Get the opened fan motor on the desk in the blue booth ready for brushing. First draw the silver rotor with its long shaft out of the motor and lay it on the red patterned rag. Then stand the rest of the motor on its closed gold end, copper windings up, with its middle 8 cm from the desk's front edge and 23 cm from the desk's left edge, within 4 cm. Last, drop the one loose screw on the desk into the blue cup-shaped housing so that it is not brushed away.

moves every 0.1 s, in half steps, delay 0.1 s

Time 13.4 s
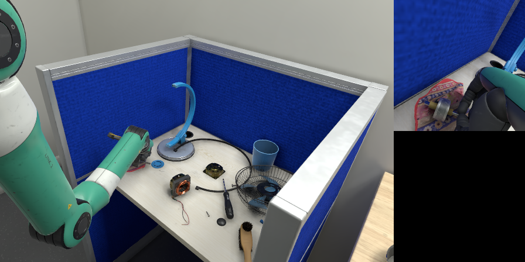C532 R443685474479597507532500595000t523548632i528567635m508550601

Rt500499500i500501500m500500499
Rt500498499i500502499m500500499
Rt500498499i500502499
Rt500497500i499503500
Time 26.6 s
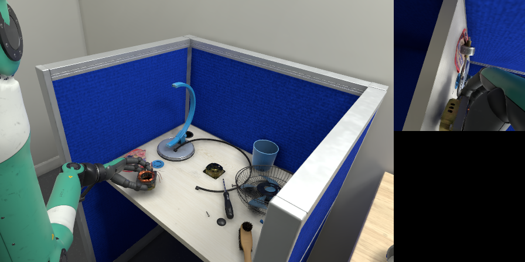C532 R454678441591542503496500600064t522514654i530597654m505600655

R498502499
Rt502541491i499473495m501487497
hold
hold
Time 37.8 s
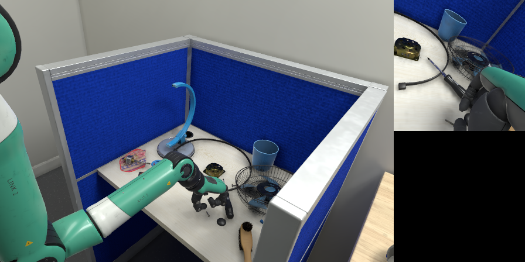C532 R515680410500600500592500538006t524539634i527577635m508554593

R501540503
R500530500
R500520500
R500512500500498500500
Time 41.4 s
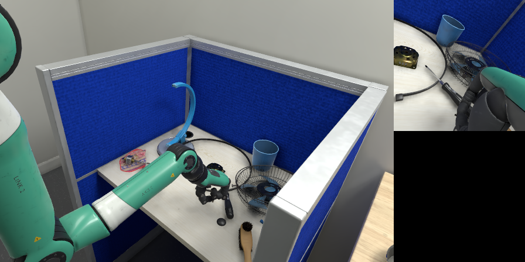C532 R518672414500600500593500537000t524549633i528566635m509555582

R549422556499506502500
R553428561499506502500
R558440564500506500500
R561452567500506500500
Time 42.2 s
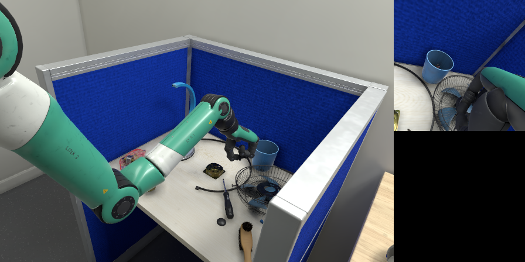C532 R540649439499600499596501529000t524549633i528566635m509555582

R572500582501506498500
R572500582502506497500
R569506577502504497500
R562514572502504497500
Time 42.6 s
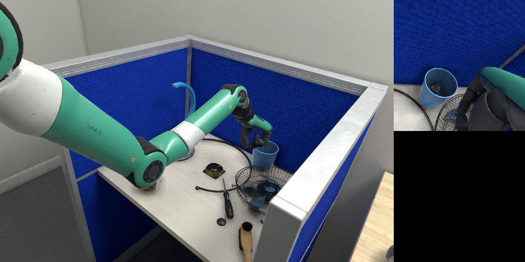C532 R558648460499600499597501524000t524549633i528566635m509555581

R554526562
R543534550
R532538534
R520536524
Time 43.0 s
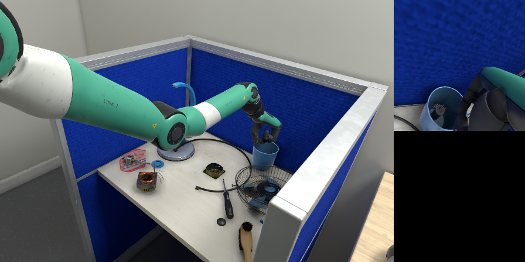C532 R570653474499600499598501522000t524549633i528566635m509555581

R511528512
R504520505
hold
hold
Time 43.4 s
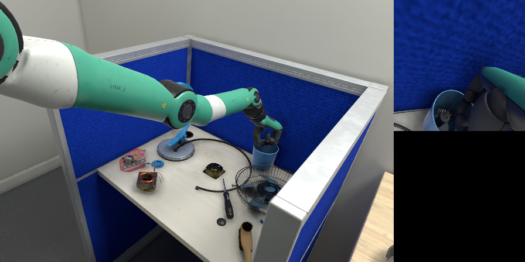C532 R573659477500600500598500522000t524549633i528566635m509555581

hold
Rt500503499i500498499m500501499
Rt500501500i500499500m500500499
Rt500499500i500501500m500499500
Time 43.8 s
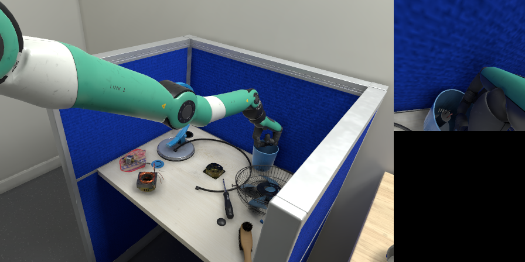C532 R573660477500600500597500522000t524549633i528566635m509555581

Rt500498500m500499501
Rt500497500i500502500
Rt500493501i499508500m500500505
Rt500488500i498513500m500500508
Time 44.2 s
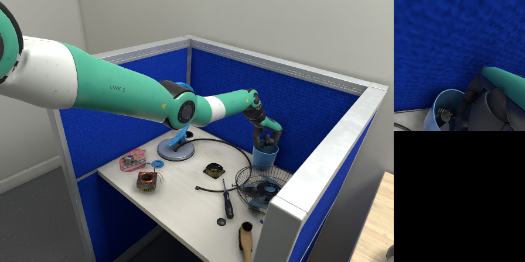C532 R573660477500600500597500522000t524547633i528567636m509554582

Rt500484501i498517499m500500508
Rt500485501i498515500m500500506
Rt500491501i499509500
Rt500497499
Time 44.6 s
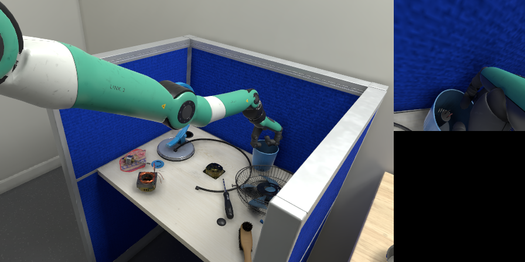C532 R573660477500600500597500522018t524531634i525585635m509554591

Rm499501501
hold
Rm500500501
hold
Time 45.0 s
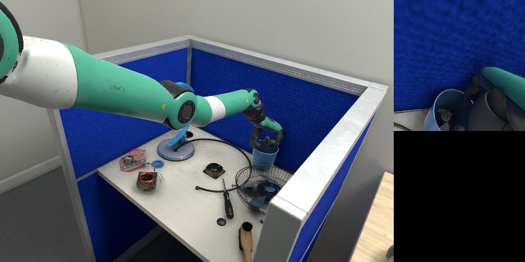C532 R573660477500600500597500522023t524528633i525589635m508555592

hold
hold
R500494500
R500486500
R498472499
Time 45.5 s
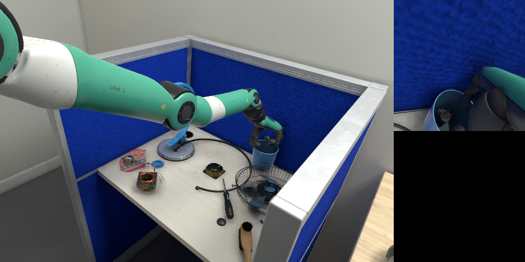C532 R573659477500600500597500522023t524528633i525589635m509554593

R496460499
R485454497
R471452492
R452454489
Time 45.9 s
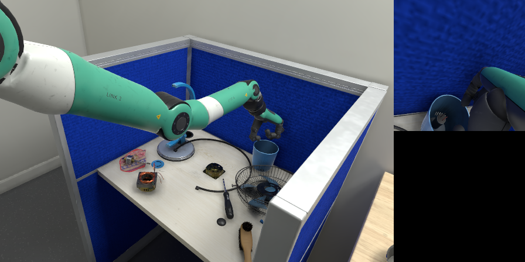C532 R571650476501600500597499522023t524528633i525589635m509554593

R438458484
R435464482
R438472484
R455480488
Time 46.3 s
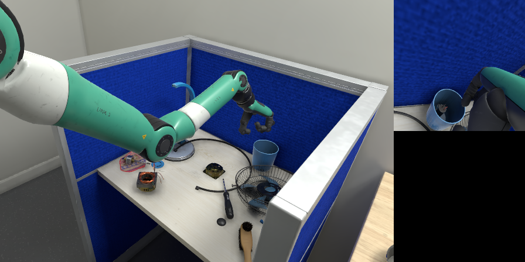C532 R557641473501600501597499522023t524528633i525589635m509554593

R471488492
R485496497
R496498499
hold
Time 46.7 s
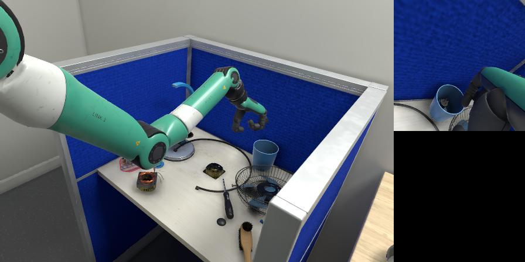C532 R552639471501600500597499522023t524528633i525589635m509554593

hold
hold
hold
hold
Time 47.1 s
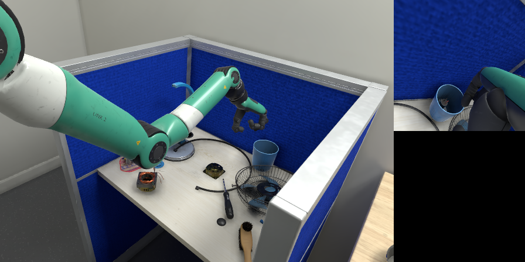C532 R552638471500600500597500522023t524528633i525589635m509554593

hold
hold
hold
hold
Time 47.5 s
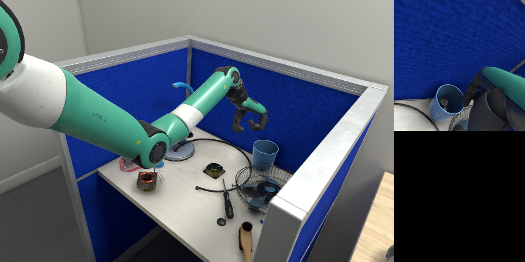C532 R552638471500600500597500522023t524528633i525589635m509554593

done
